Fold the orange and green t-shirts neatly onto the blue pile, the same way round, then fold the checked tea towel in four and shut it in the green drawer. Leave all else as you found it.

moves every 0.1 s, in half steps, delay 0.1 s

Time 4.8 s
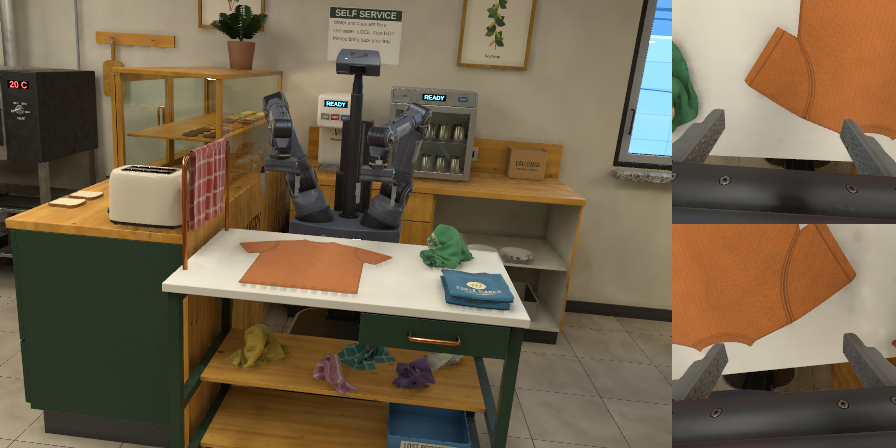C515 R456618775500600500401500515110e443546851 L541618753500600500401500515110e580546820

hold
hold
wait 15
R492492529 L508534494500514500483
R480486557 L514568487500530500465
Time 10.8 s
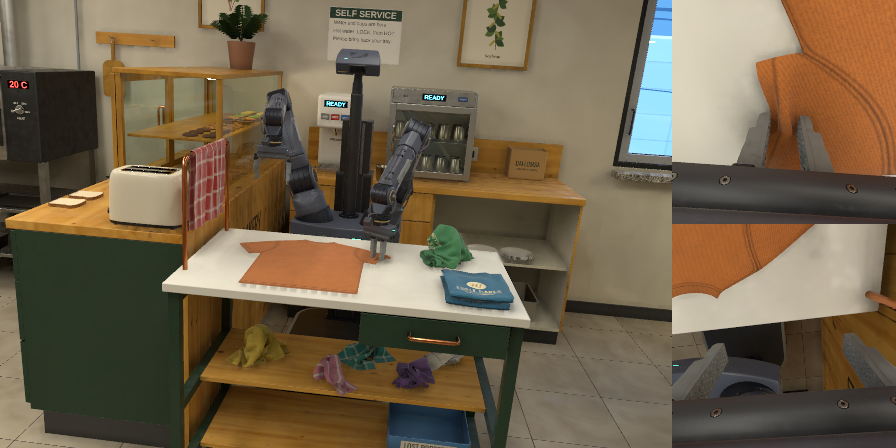C515 R446612803500600500401500515110e444544881 L546666747500600500423500564020e578559800

L498504506500500500490
L498504506
L498504506502500501497
L496504507
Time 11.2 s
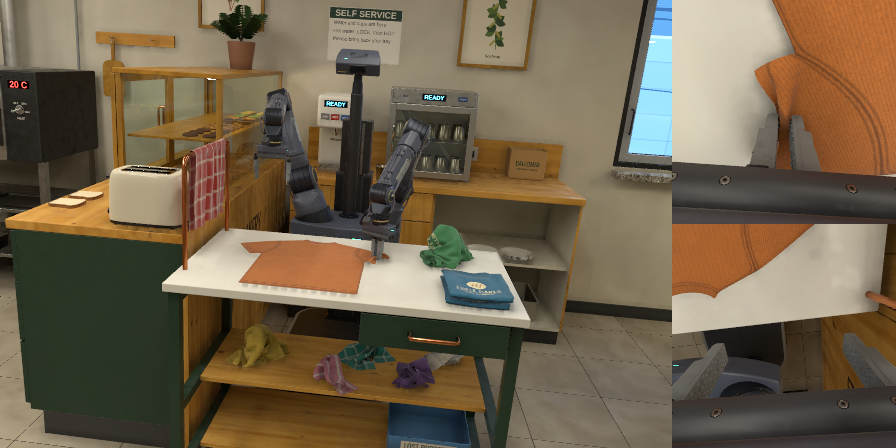C515 R446612803500600500401500515110e444544881 L546666747500600499423501564011e578559800

L496504505500500500497
L496504507
hold
L498504506
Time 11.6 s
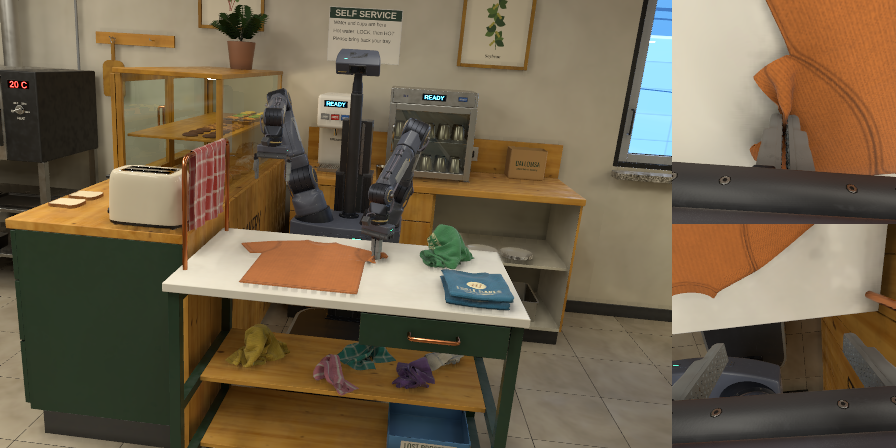C515 R446612803500600500401500515110e444544881 L545666748500600500423500564004e578559800

L498504506
L498504506
hold
hold
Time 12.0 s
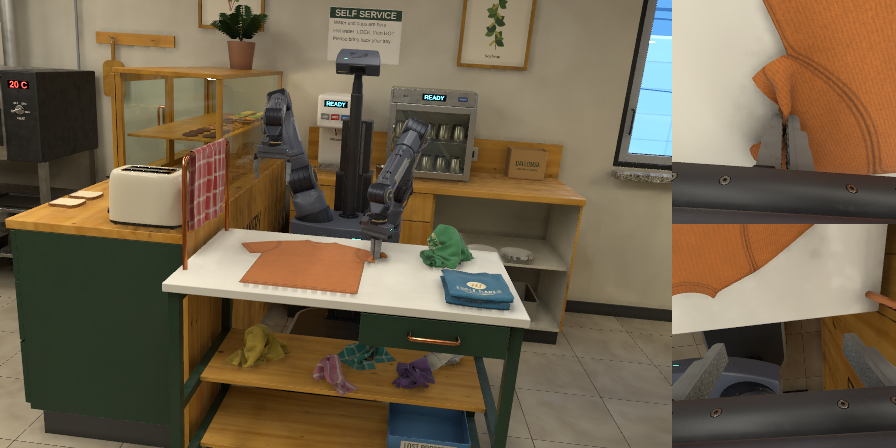C515 R446612803500600500401500515110e444544881 L544666748500600499423501564004e578559800

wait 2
L499502504
L499492504
L497482503
L497474503
L497470503
